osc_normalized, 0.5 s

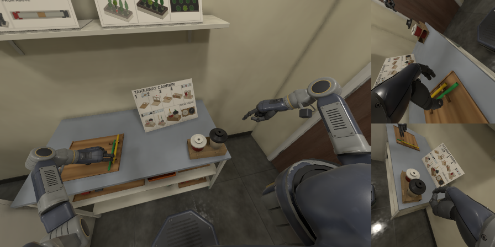R 409 -450 284, 0 0 -100, 72 69 0, 0, tips 33 78 95, 29 110 122, 6 40 64, -10 37 59, -22 37 55. L 500 337 91, 37 -1 -93, 2 100 0, 62, tips 15 -8 125, 24 -85 125, 6 -85 125, -10 -40 66, -21 -39 59. Base. Camera 109 -19 719, 64 -16 -75, -24 -97 0

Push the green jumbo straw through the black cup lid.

[0.000, 0.000, 0.000, 0.000, 0.000, 0.000, 1.00, 0.000, 0.000, 0.000, 0.000, 0.000, 0.000, 0.000, 0.000, 0.000, 0.000, 0.000, 0.000, 0.000, 0.000, 0.000, -0.003, 0.025, 0.000, 0.001, 0.000, -0.011, -0.29, 0.000, 0.000, 0.000, 0.000, 0.000, 0.000, 0.000, 0.000, 0.000, 0.000, 0.000, 0.000, 0.000, 0.000, 0.000, 0.000, 0.000, 0.000]
